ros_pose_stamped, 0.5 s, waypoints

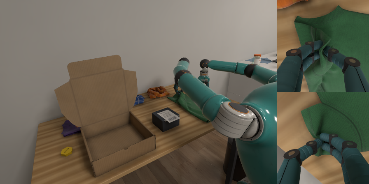R 613 -253 818, 1 1 -100, 54 84 1, 0, tips 0 -8 145, 12 2 146, -12 4 146. L 658 -53 866, 16 0 -99, -31 -95 -4, 0, tips 0 8 146, 12 -8 148, -12 -7 147. Base. Camera -165 726 1362, 82 -42 -39, -49 -87 -9
right_pose: {position: {x: 0.6134, y: -0.2533, z: 0.8180}, orientation: {x: 0.280, y: 0.960, z: 0.005, w: 0.002}}
right_gripper: {position: 0.0000}
right_thumb: {thumb_x: 0.0000, thumb_y: -0.0084, thumb_z: 0.1452}
right_index: {index_x: 0.0115, index_y: 0.0022, index_z: 0.1465}
right_middle: {middle_x: -0.0115, middle_y: 0.0040, middle_z: 0.1463}
left_pose: {position: {x: 0.6582, y: -0.0534, z: 0.8660}, orientation: {x: -0.984, y: 0.157, z: -0.078, w: 0.010}}
left_gripper: {position: 0.0000}
left_thumb: {thumb_x: 0.0000, thumb_y: 0.0078, thumb_z: 0.1465}
left_index: {index_x: 0.0115, index_y: -0.0076, index_z: 0.1479}
left_middle: {middle_x: -0.0115, middle_y: -0.0072, middle_z: 0.1475}
base: {forward: 0.0000, left: 0.0000, turn_left: 0.000}

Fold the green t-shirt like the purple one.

right_pose: {position: {x: 0.6132, y: -0.2535, z: 0.8148}, orientation: {x: 0.280, y: 0.960, z: 0.005, w: 0.001}}
right_thumb: {thumb_x: 0.0000, thumb_y: 0.0186, thumb_z: 0.1286}
right_index: {index_x: 0.0115, index_y: -0.0195, index_z: 0.1340}
right_middle: {middle_x: -0.0115, middle_y: -0.0168, middle_z: 0.1346}
left_pose: {position: {x: 0.6619, y: -0.0427, z: 0.8391}, orientation: {x: -0.979, y: 0.190, z: -0.080, w: 0.003}}
left_thumb: {thumb_x: 0.0000, thumb_y: -0.0229, thumb_z: 0.1272}
left_index: {index_x: 0.0115, index_y: 0.0177, index_z: 0.1342}
left_middle: {middle_x: -0.0115, middle_y: 0.0170, middle_z: 0.1341}
base: {forward: 0.0001, left: 0.0000, turn_left: 0.000}
